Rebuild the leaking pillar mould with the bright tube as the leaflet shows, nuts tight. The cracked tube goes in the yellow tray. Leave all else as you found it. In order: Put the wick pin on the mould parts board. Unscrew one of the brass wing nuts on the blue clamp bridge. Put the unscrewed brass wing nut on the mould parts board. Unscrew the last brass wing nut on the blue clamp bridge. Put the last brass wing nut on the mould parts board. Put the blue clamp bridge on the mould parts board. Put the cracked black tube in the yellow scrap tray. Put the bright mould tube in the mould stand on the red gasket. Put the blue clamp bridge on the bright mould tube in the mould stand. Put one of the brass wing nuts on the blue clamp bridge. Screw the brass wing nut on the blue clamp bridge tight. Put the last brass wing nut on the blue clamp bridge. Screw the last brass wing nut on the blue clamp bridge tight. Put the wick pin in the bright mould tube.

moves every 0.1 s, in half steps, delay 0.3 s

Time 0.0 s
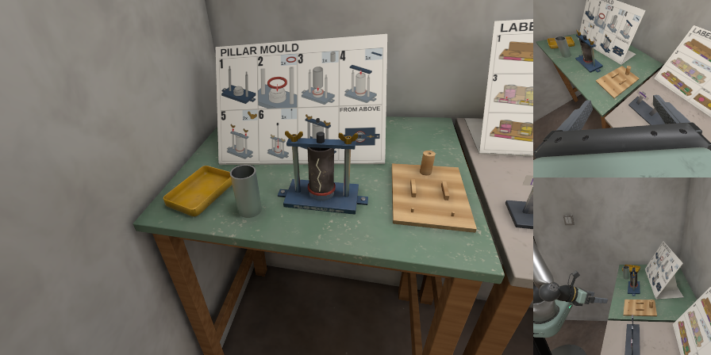C535 R597557328469554578585478549110e555470244

hold
R494500505
R484500512
R465498527499498501500
R447498543496496501484
R432502553496496501500
R424504559494494503480
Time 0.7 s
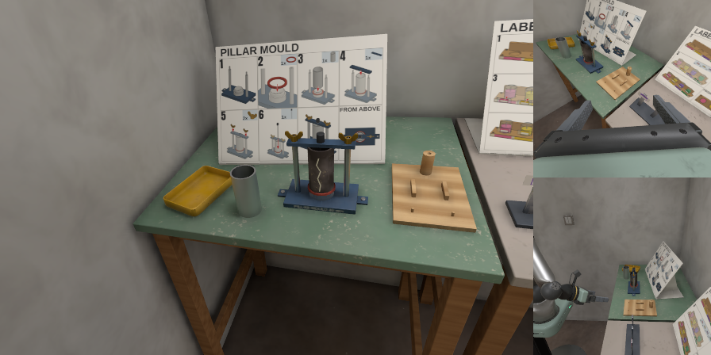C535 R595557330469554578585478549110e554470244

R421504561491492502500
R421504561491492502480
R421506559491492502500
R422506560493492504480
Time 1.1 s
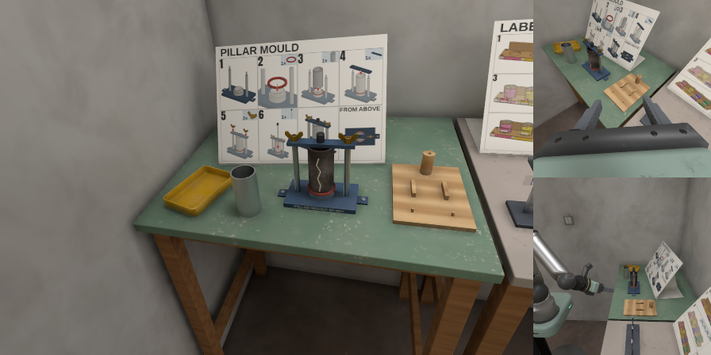C535 R579558342465557574583482553074e552470244

R421508561493492504500
R421508561493492504497
R421510561493492504500
R422510560493492504500
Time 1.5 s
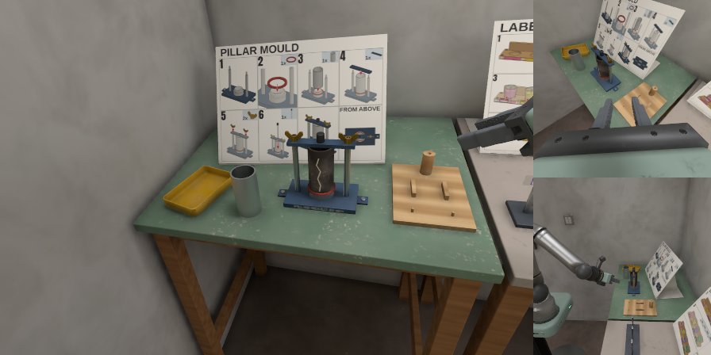C535 R562559356459561568579488559034e554470249

R422510560493492504500
R422512560493492504500
R422516560493492504500
R425516560494492503500
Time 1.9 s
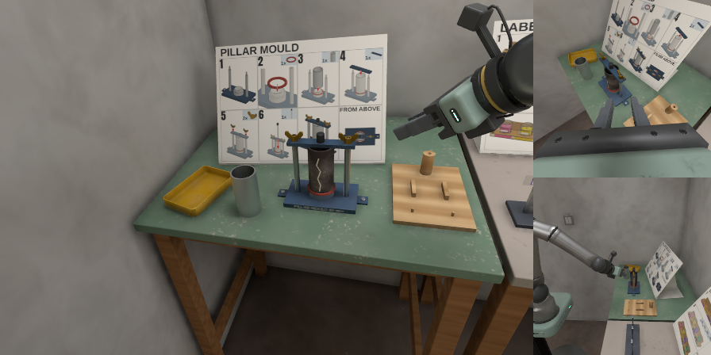C535 R544561370453563561576494565031e559472259

R434518555497494503500
R446520544
R462518532499500501500
R478516520
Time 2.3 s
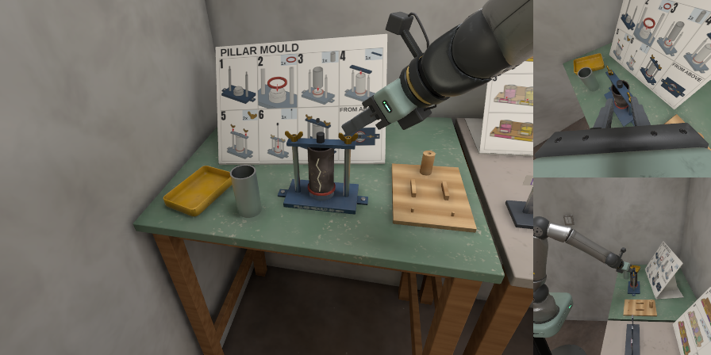C535 R527565383448565555572499570031e562476274

R492510510
hold
R500500500
hold
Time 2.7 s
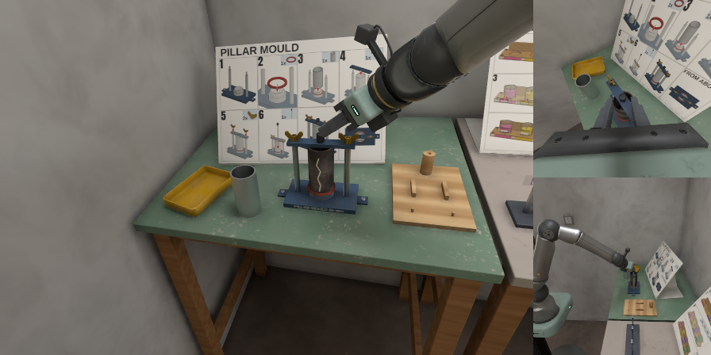C535 R520569389447566554571500570031e562480283

hold
R496506504
R490514512
R485518516
R484518518
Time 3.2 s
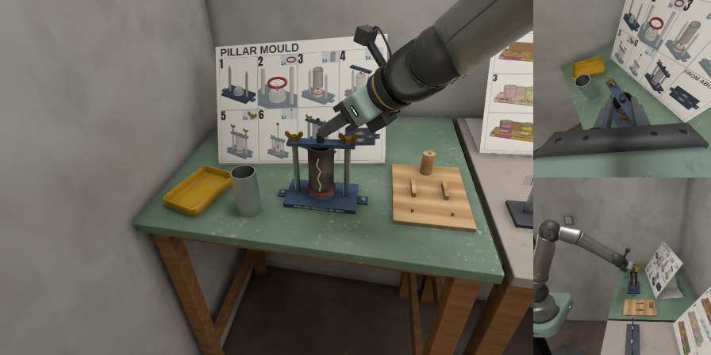C535 R520569389447565554571500570031e562480283

R487518515
R491514511
R494508505
R497502503
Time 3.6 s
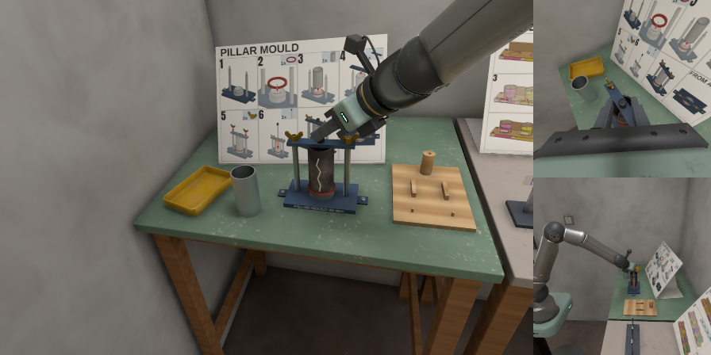C535 R516573393447565554571500570031e563482288

hold
R500500500501500499469
hold
hold
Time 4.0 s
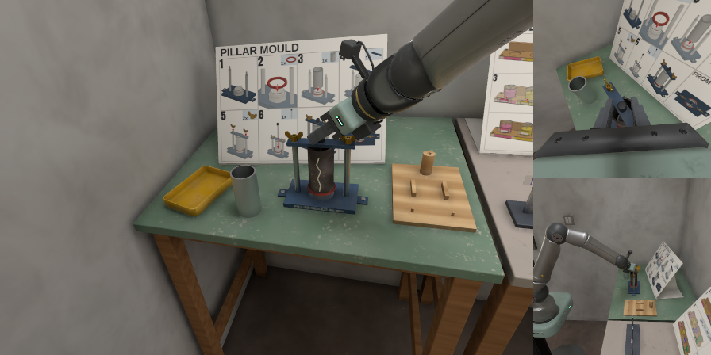C535 R515575394447565554571500570031e563484290

hold
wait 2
R500484500
R500468500
R500448500
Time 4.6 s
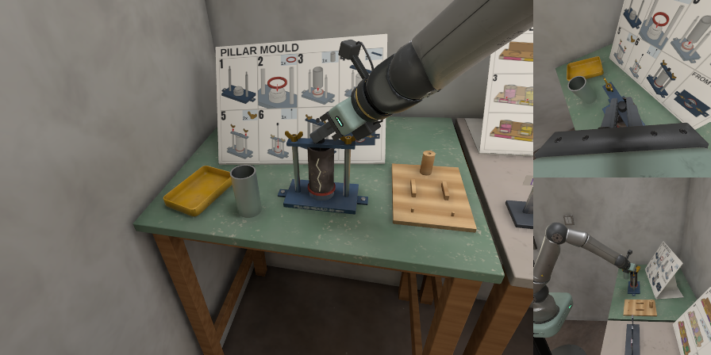C535 R515575394447565554571499570015e563484290

R500434500
R500424500
R500424500
R500424500
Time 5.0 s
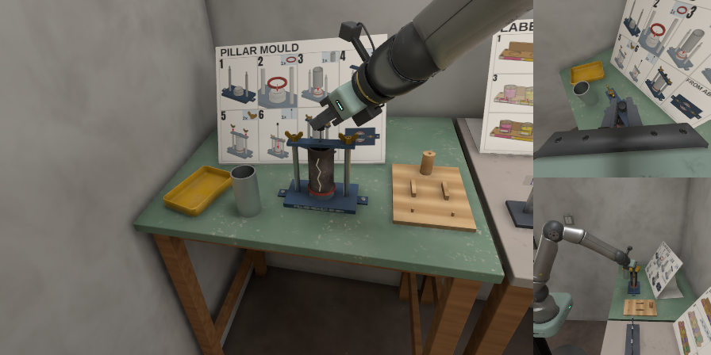C535 R515566394447565554571499570015e560482287

R500426500
R503430500
R513440502499502501500
R541456509499508501500
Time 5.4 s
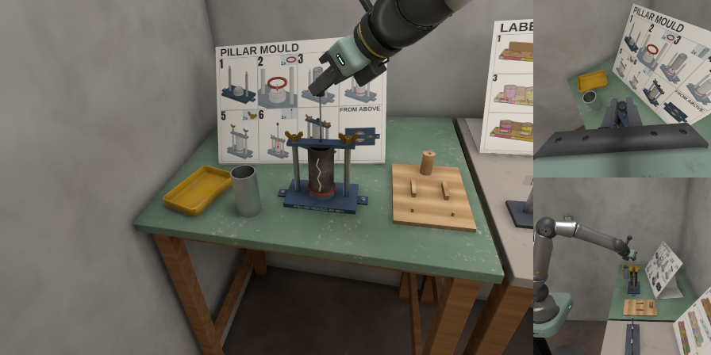C535 R515549394447565554571499570015e557478279

R570476515499514499500
R595494519497522497500
R605508521497528497500
R608520524499530499500
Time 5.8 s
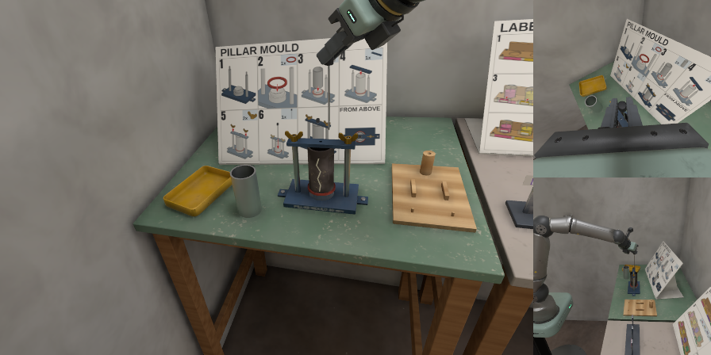C535 R522538395449566556574500567015e556476275

R608528521499530499500
R608534521500530500500
R602540520503528500500
R600548520503528500500
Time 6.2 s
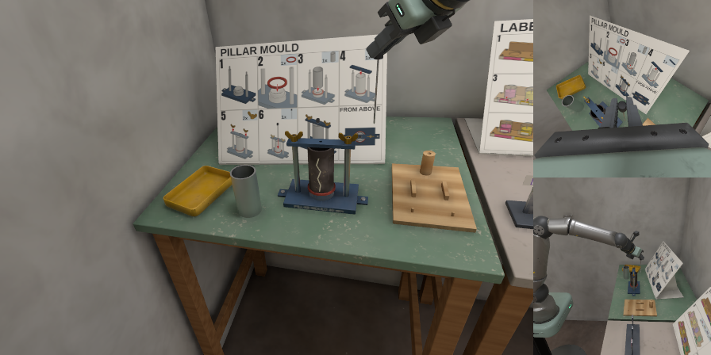C535 R545540400463567564586500550015e558476275

R591554517503528500500
R569560513503520500500
R545558508503512500500e534514520
R520546504
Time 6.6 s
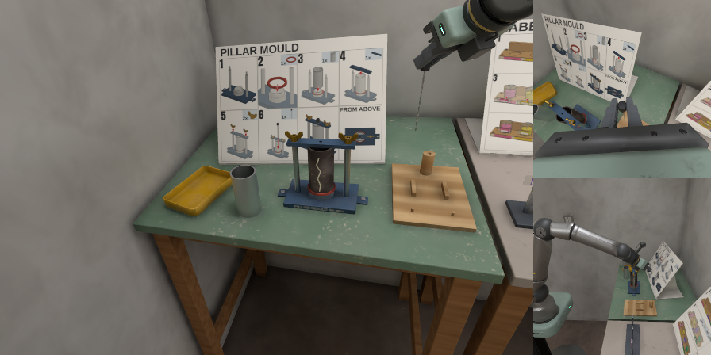C535 R567549404477566571595500530015e562478279

R506528500500502500500
R497514500
hold
hold
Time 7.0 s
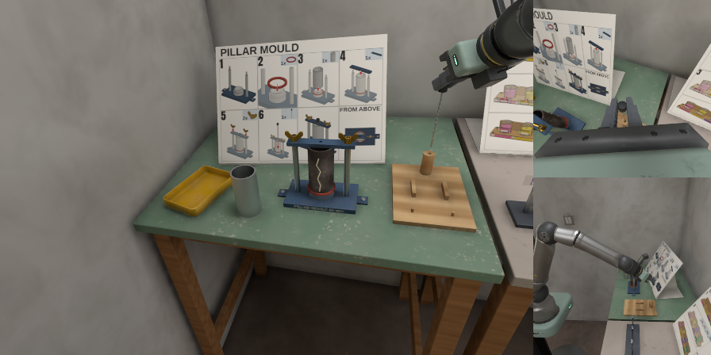C535 R576561406483565574597500523015e569481283

hold
R500508500
R501518501
R503532500
R500540500
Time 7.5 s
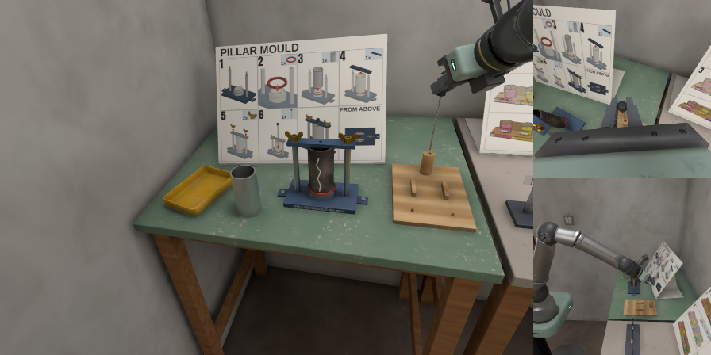C535 R576562406483565574597500522015e569481284

R500542500
R499542499
R500532500
R500524500
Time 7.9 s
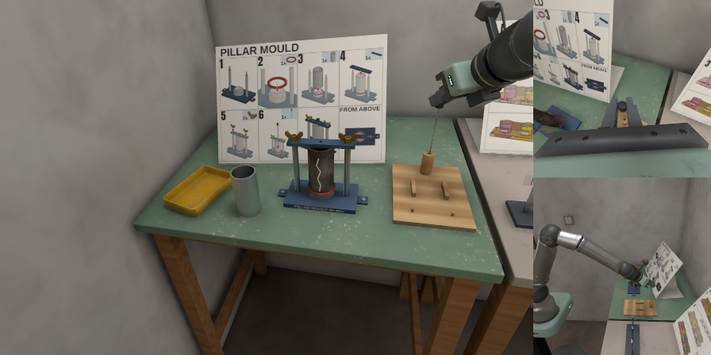C535 R576569406483565574597500522015e572483286

R499512499
hold
hold
hold
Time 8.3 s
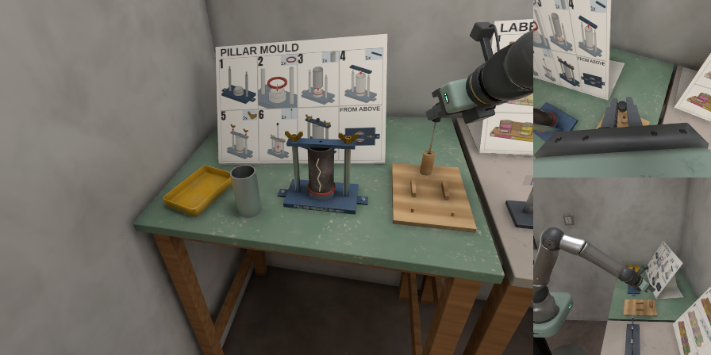C535 R576576406483565574597500522015e577486288

R500500500500500500516
hold
hold
hold
hold
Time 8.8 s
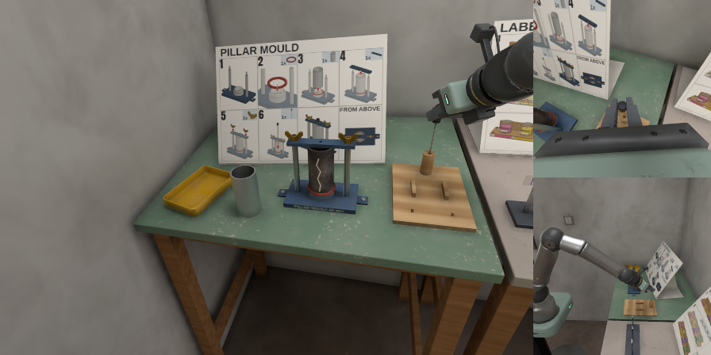C535 R576576406483565574597500522016e578486288

hold
hold
R502492493
R502482482499498499500
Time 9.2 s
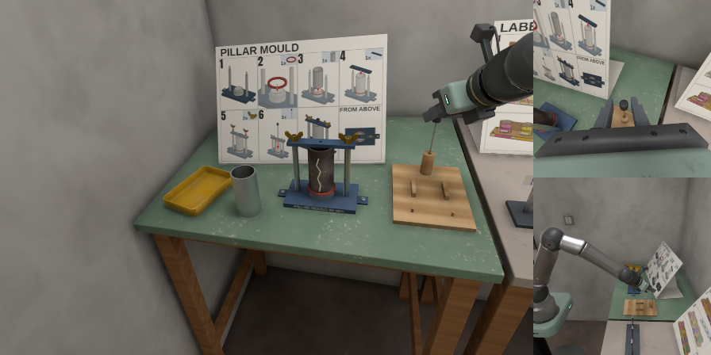C535 R576576406483565574597500522031e578486288

R496472469497496494500
R485466462494490487500
R465468464486474472500
R448474472478462461500
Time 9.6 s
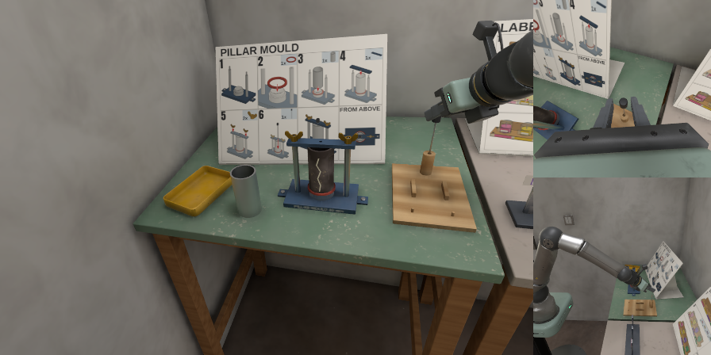C535 R576574404483566573597500523031e576484287

R433478477474452453497
R422480476467440449500
R413486479464432449500
R409492483461428454500
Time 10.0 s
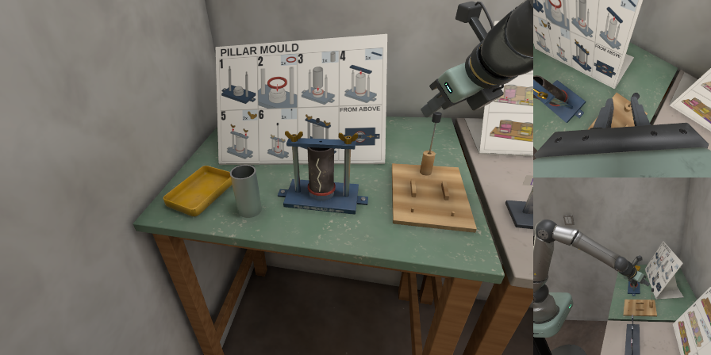C535 R569567396484576563590485541031e563479281

R406498486459424461500
R404506487458420468500
R414516489462428476500
R432528494471444486500
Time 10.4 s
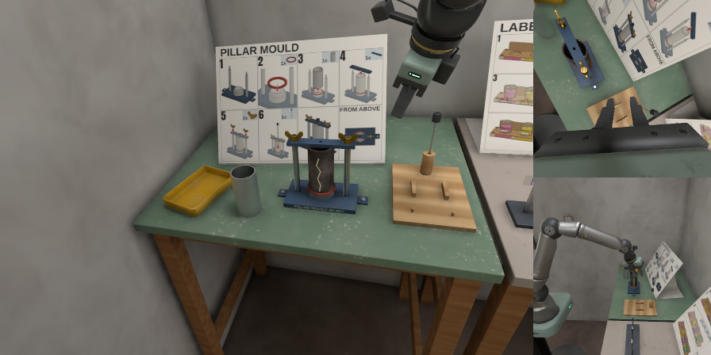C535 R550564392491593535550474583028e552480286

R453538496479464495500
R477546499490484498500
R492542500497496500500
R499532499
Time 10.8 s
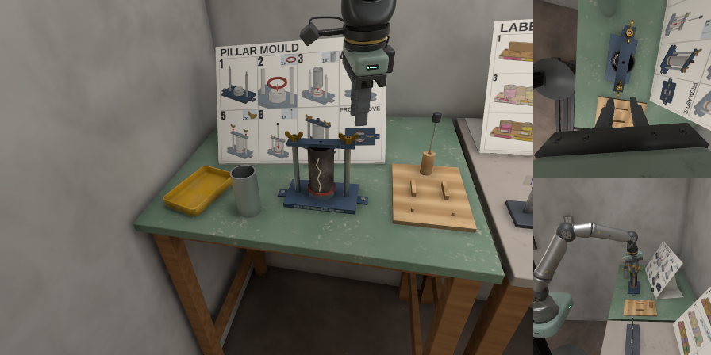C535 R532567389499600505497495600028e545489299

R500520500
R501508499
hold
hold
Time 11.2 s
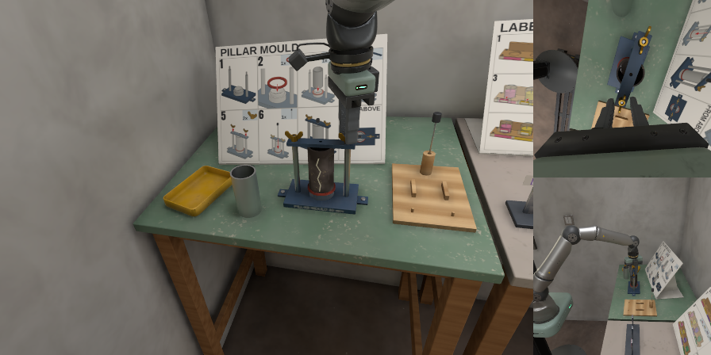C535 R529576389500600500489500599028e544492303

hold
R500500500500500500472
hold
hold
hold
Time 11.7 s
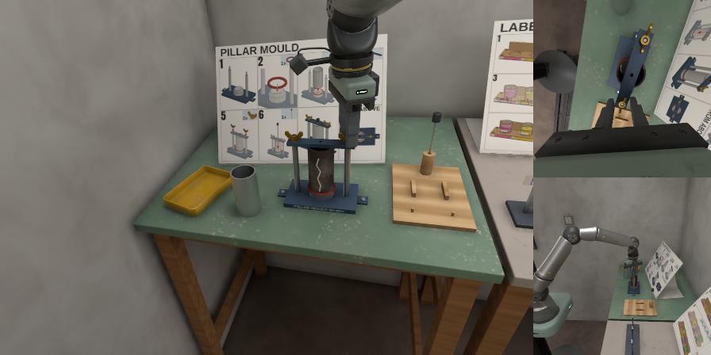C535 R529577389500600500489500599028e544492303

R500500500500478500500
R499500501500434500500
R499500501500400500500
R499500501500388500500
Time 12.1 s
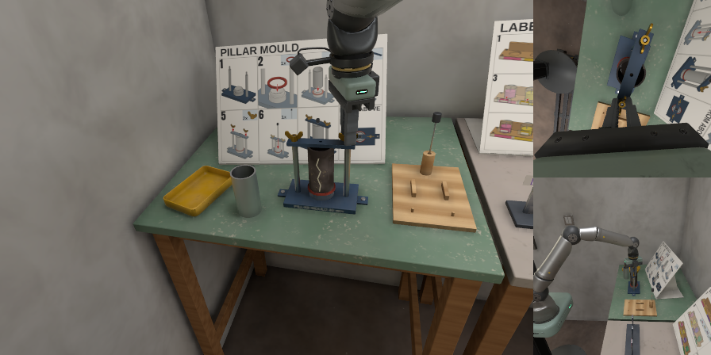C535 R529577389500600500489500599012e544492303

R500500500500388500500
R500500500500388500500e531506507
R500500500500386500500
R500500500500388500500
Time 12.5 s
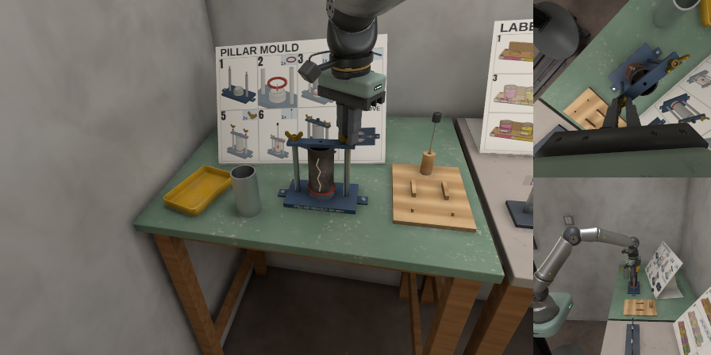C535 R529577389500600500431500572012e548493304

R500500500500388500500
R500500500500388500500
R500500500500388500500
R500500500500388500500
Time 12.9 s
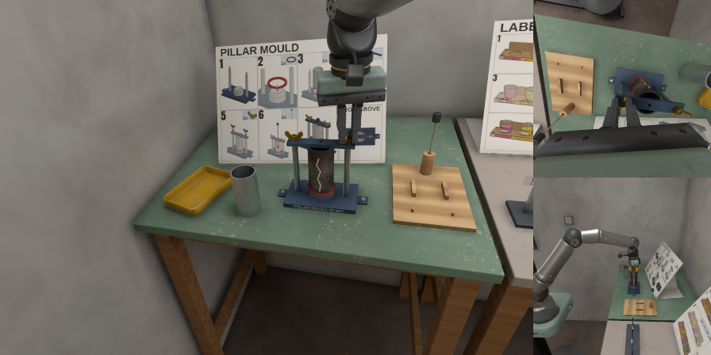C535 R529577389500600500400500495012e554494305

R500500500500388500500
R500500500500388500500
R500500500500388500500e532514511
R501500501500388500500
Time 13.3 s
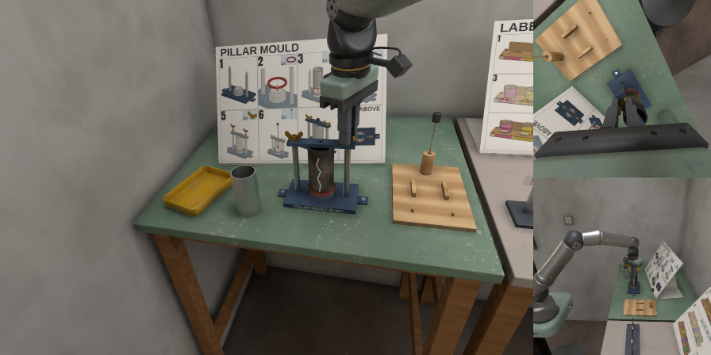C535 R529577389500600500439500421012e559495307

R501500501500388500500
R501500501500388500500
R501500501500388500500
R501500501500388500500
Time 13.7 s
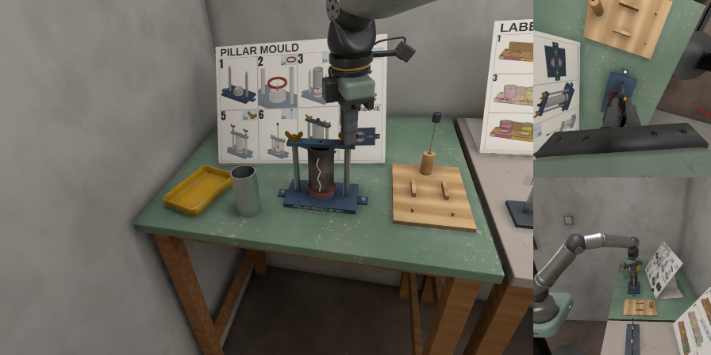C535 R529577389500600500520500402012e566498309

R501500501500388500500
R500500503500388500500
R500500503500408500500e525520510
R500500503501454501500
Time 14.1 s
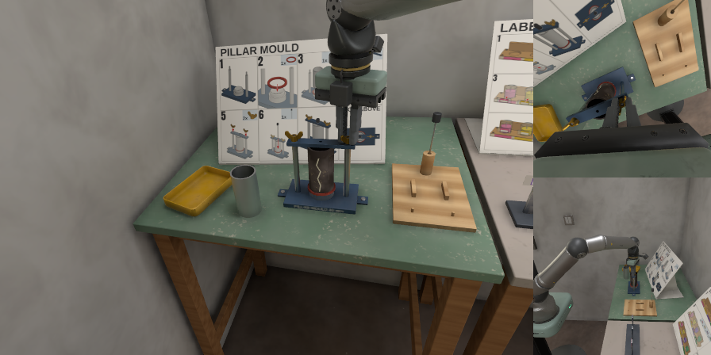C535 R529577389500600500587500451012e571502311

hold
hold
R500500500500500500500
hold
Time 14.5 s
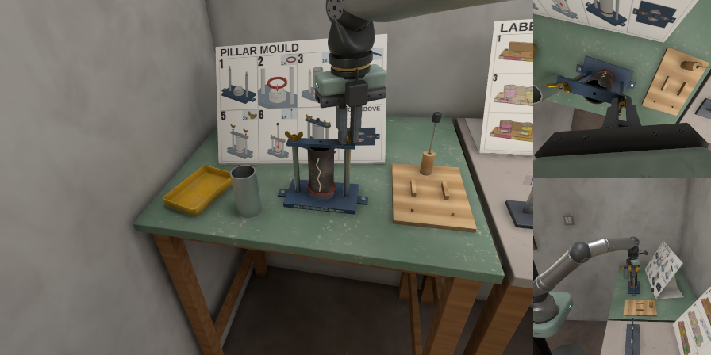C535 R529577389500600500599500513012e576505313

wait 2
R500500500500502500531
hold
R500500500500500500500
hold
R500500500500502500500
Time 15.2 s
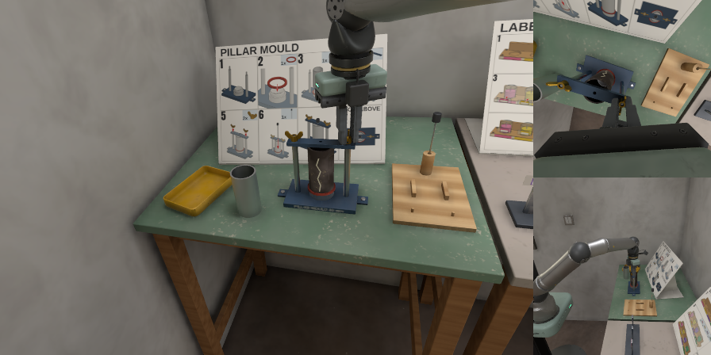C535 R529577389500600500599500513016e576505313

R500500500500536500500
R499500501500584500500
R499500501500610500500
R500500500500616500500
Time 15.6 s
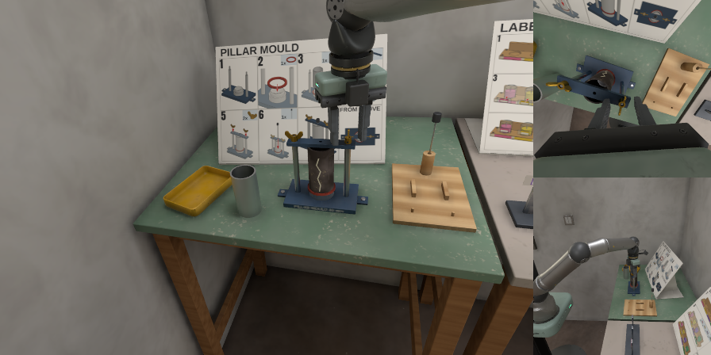C535 R529577389500600500599500513043e576505313

R500500500500616500500
R500500500501618499500
R500498500500618500500e476484492
R500498500500616500500
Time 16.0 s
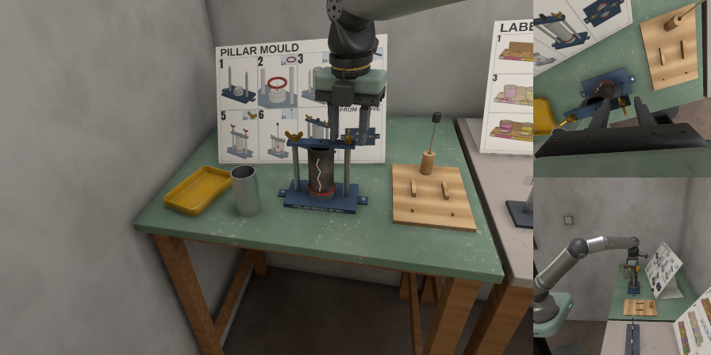C535 R529577389500600500581500441043e571501311

R501500501500616500500
R499500499500616500500
R500500500500616500500
R500500500500616500500
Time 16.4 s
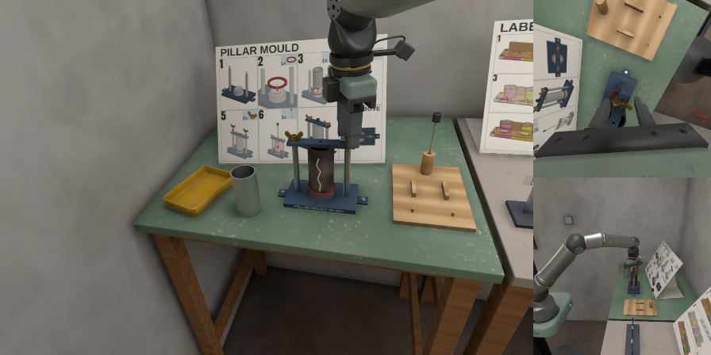C535 R529577389500600500505500400043e565497309

R500500500500618500500
R500500500500618500500
R500500500500616500500
R500500500500616500500
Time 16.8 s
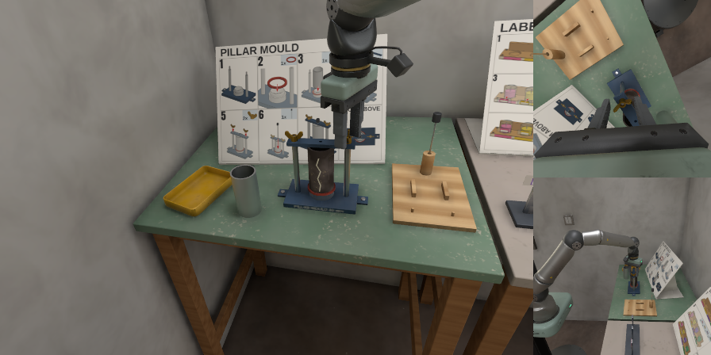C535 R529577389500600500425500434043e558495307

R500500500500616500500e480498496
R500500500500616500500
R500500500500618500500
R499500499500618500500
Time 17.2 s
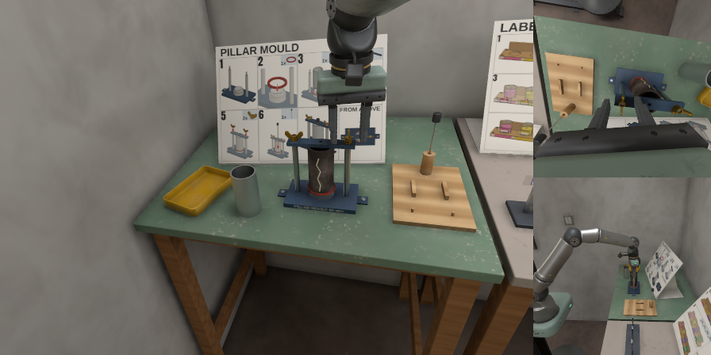C535 R529577389500600500402500518043e552493305

R500500500500616500500
R500500500500616500500
R500500500500616500500
R500500500500618500500
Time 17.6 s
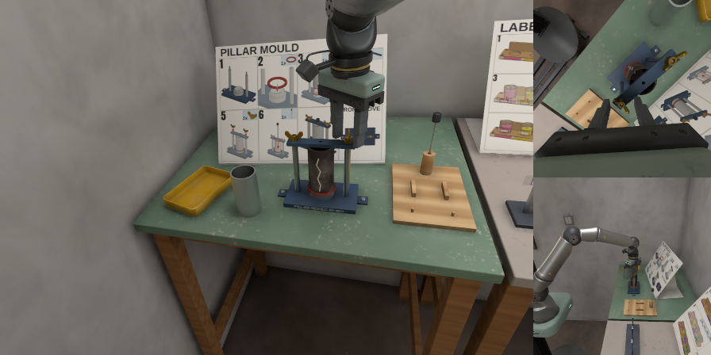C535 R529577389500600500453500588043e547493304

R500500500500618500500
R500500500500616500500
R500500500500594500500
R500500500500564500500
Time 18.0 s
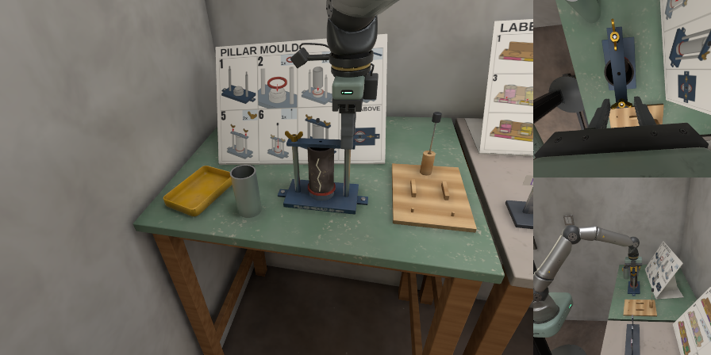C535 R529577389500600500539500592043e541492303

R500500500500546500500
R500500500500542500500
R500502500500542500500
R500502500500536500460e472504496
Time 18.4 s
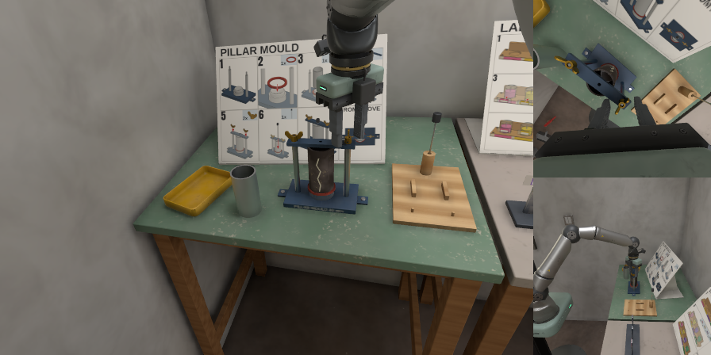C535 R529576389500600500590500545043e536493303

R500500500501520499460
R497498500501504499472
R500498500500500500500
R500498500500484500500
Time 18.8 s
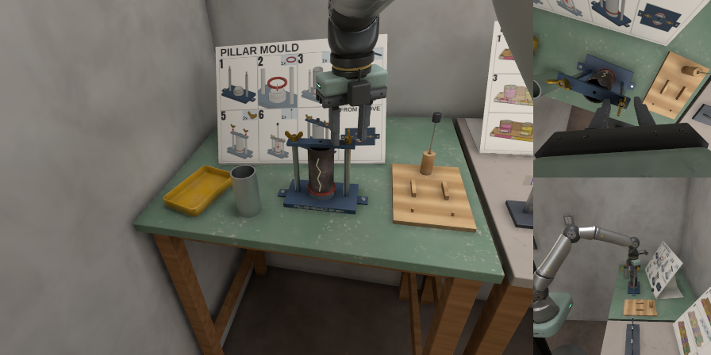C535 R529577389499600500599501515028e533493302

R500498500500440500500
R500498500500400500500
R500498500500384500500
R500498500500384500500
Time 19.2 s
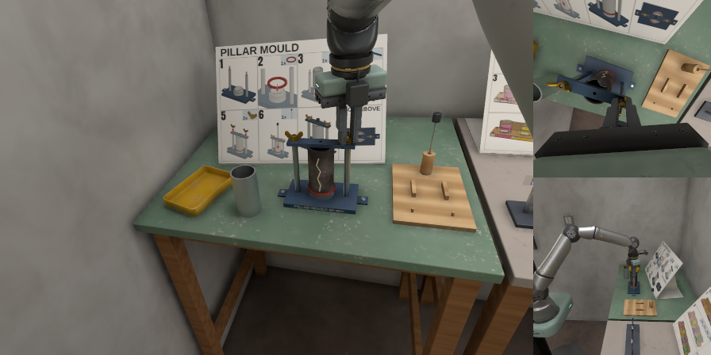C535 R529577389500600500599500517012e532493302

R500498500500384500500
R500498500500384500500
R501498501500382500500
R501498501500382500500
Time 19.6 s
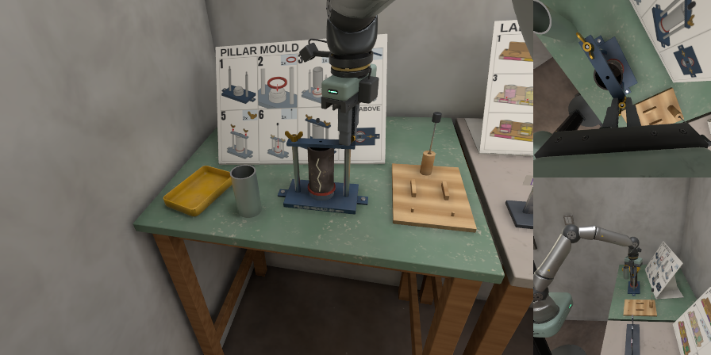C535 R529577389500600500555500584012e537493303

R501498501500384500500
R501498501500384500500
R501498501500382500500
R501498501500382500500
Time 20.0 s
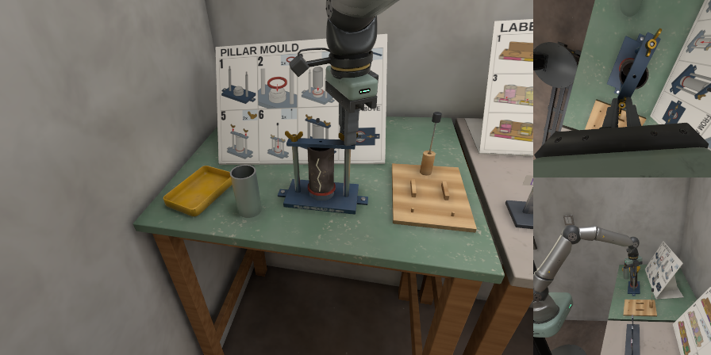C535 R529577389500600500468500595012e542492303

R500498503501382501500
R500498503501384501500
R500498503500384500500
R500498503500382500500
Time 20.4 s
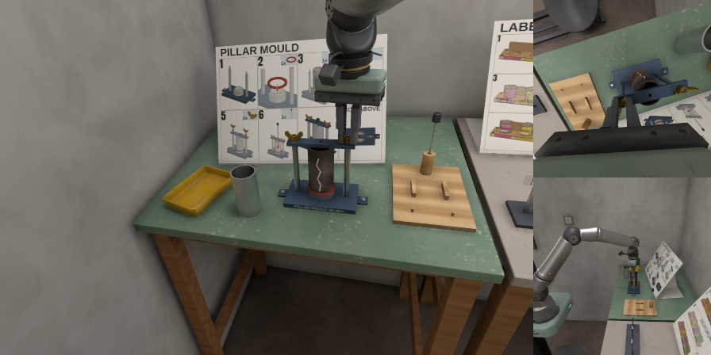C535 R529577389500600500406500534012e548493304

R500498503501382501500
R500498503501382501500
R499498501501384501500
R499498501500384500500
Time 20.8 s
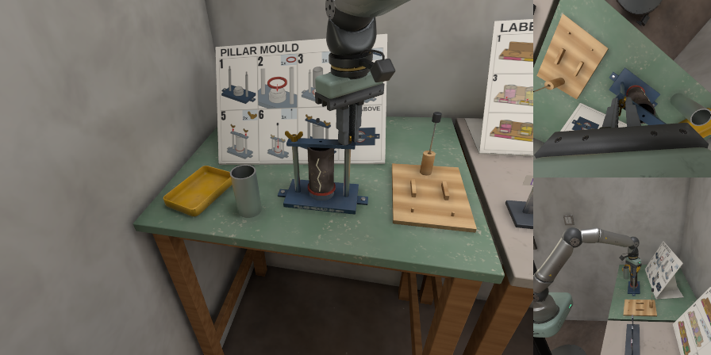C535 R529577389501600500414500448012e553494306

R499498501500382500500
R499498501499382501500
R499498501499384501500
R499498501500384500500
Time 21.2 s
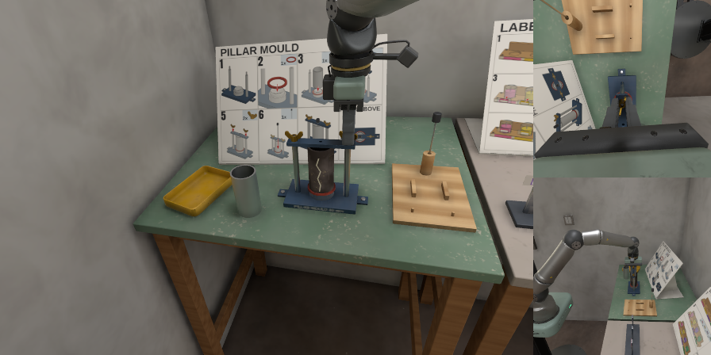C535 R529577389501600500487500401012e559495307

R499498501501382501500e533518510
R500498500499382501500
R500498500499384501500
R500498500500398500500
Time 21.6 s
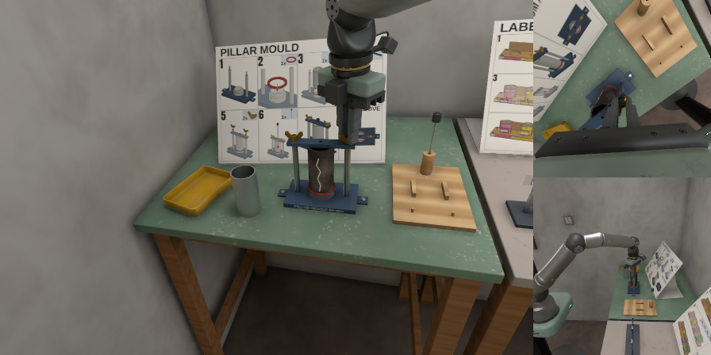C535 R529576389501600500569500428012e565498309

R500498500500442500500
hold
R500498500500498500500
hold
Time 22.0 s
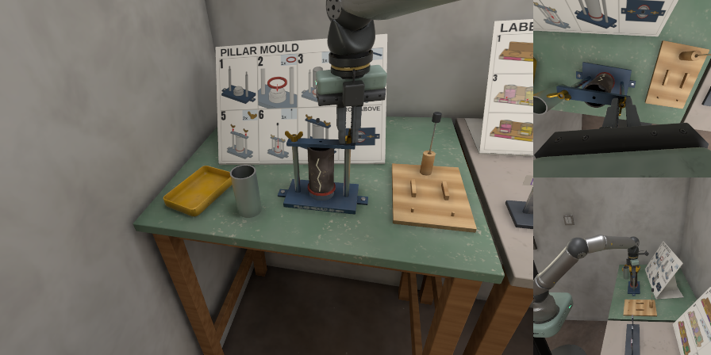C535 R529576389500600500600500505012e571502311

R500498500500500500530
hold
hold
hold
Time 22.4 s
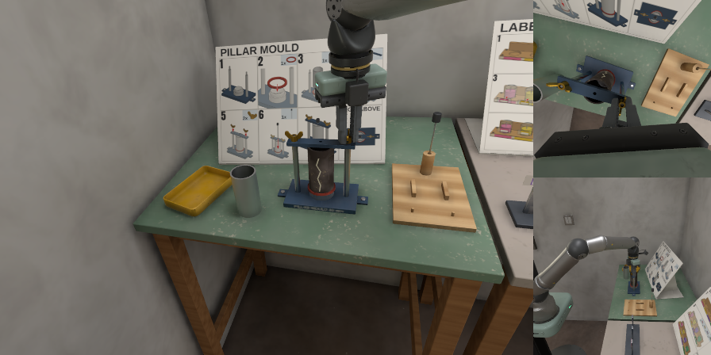C535 R529576389500600500599500513012e572502311

R500502500500514500500
R500502500500560500500
R500500500500600500500
R499500499500614500500
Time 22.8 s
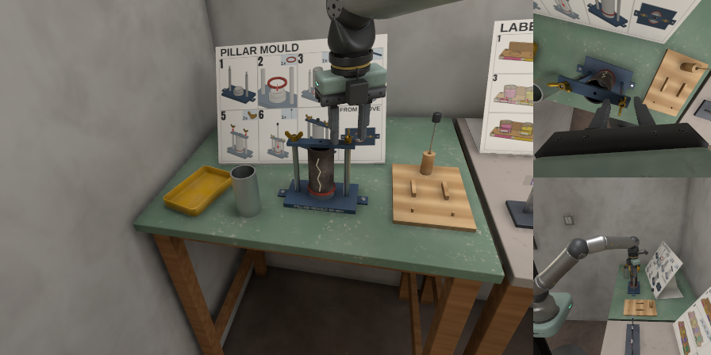C535 R529576389500600500599500511042e572502311

R500500500500616500500
R500500500500618500500
R500498500500618500500
R500500500500616500500
